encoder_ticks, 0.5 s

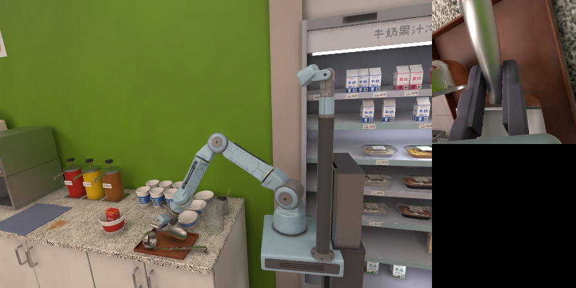R joints 18 53 32 104 -144 17 -33, 687 71 48, 60 20 -77, -21 -89 -40, 16. Torso joints 593. Base. Camera 100 1150 777, 23 -94 -25, -97 -22 -8
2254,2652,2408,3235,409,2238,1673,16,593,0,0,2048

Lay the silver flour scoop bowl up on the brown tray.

2261,2667,2418,3235,392,2247,1669,0,593,0,0,2048
